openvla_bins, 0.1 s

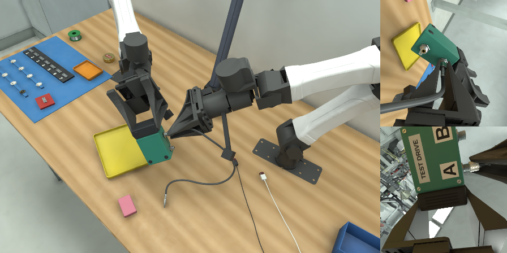R -103 7 670, 7 75 -66, 92 -30 -24, 60. L -39 18 674, -92 30 23, -36 -53 -77, 12. Camera 719, 2 -64 -77

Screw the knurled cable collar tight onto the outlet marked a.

128 128 128 128 128 128 169 128 125 130 107 137 136 109
